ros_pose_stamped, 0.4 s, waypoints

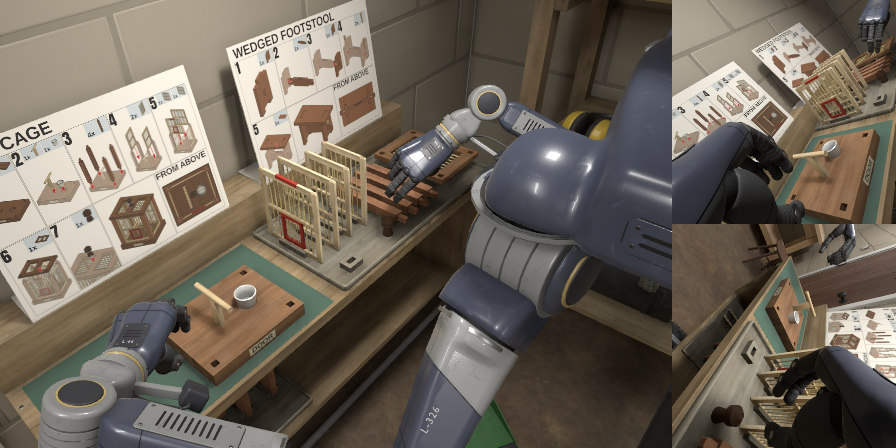R 493 -112 129, 53 7 -85, -1 100 8, 26, tips 15 26 125, 24 67 125, 6 67 125, -10 41 66, -22 39 60. L 458 432 173, 33 -37 -87, -58 65 -50, 30, tips 15 -24 124, 21 -69 126, 4 -69 126, -13 -69 122, -28 -72 109. Base. Camera -68 610 751, 58 -54 -61, -72 -70 -5
right_pose: {position: {x: 0.4929, y: -0.1121, z: 0.1287}, orientation: {x: 0.008, y: 0.961, z: 0.039, w: 0.273}}
right_gripper: {position: 0.0258}
right_thumb: {thumb_x: 0.0152, thumb_y: 0.0265, thumb_z: 0.1245}
right_index: {index_x: 0.0237, index_y: 0.0672, index_z: 0.1254}
right_middle: {middle_x: 0.0062, middle_y: 0.0674, middle_z: 0.1254}
right_ring: {ring_x: -0.0099, ring_y: 0.0405, ring_z: 0.0660}
right_little: {little_x: -0.0217, little_y: 0.0391, little_z: 0.0598}
left_pose: {position: {x: 0.4582, y: 0.4324, z: 0.1725}, orientation: {x: -0.346, y: 0.902, z: -0.240, w: 0.093}}
left_gripper: {position: 0.0301}
left_thumb: {thumb_x: 0.0153, thumb_y: -0.0240, thumb_z: 0.1244}
left_index: {index_x: 0.0207, index_y: -0.0691, index_z: 0.1256}
left_middle: {middle_x: 0.0044, middle_y: -0.0693, middle_z: 0.1257}
left_ring: {ring_x: -0.0129, ring_y: -0.0695, ring_z: 0.1215}
left_little: {little_x: -0.0276, little_y: -0.0719, little_z: 0.1093}
base: {forward: 0.0000, left: 0.0000, turn_left: 0.000}

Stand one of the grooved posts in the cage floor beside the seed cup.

right_pose: {position: {x: 0.5626, y: -0.1455, z: 0.0743}, orientation: {x: -0.013, y: 0.958, z: 0.023, w: 0.284}}
right_gripper: {position: 0.0256}
right_thumb: {thumb_x: 0.0153, thumb_y: 0.0264, thumb_z: 0.1245}
right_index: {index_x: 0.0236, index_y: 0.0669, index_z: 0.1256}
right_middle: {middle_x: 0.0062, middle_y: 0.0670, middle_z: 0.1255}
right_ring: {ring_x: -0.0100, ring_y: 0.0409, ring_z: 0.0661}
right_little: {little_x: -0.0210, little_y: 0.0391, little_z: 0.0596}
left_pose: {position: {x: 0.4585, y: 0.4324, z: 0.1724}, orientation: {x: -0.346, y: 0.902, z: -0.240, w: 0.093}}
left_gripper: {position: 0.0308}
left_thumb: {thumb_x: 0.0154, thumb_y: -0.0239, thumb_z: 0.1244}
left_index: {index_x: 0.0206, index_y: -0.0692, index_z: 0.1256}
left_middle: {middle_x: 0.0044, middle_y: -0.0692, middle_z: 0.1258}
left_ring: {ring_x: -0.0128, ring_y: -0.0693, ring_z: 0.1214}
left_little: {little_x: -0.0282, little_y: -0.0715, little_z: 0.1092}
base: {forward: 0.0000, left: -0.0001, turn_left: 0.000}
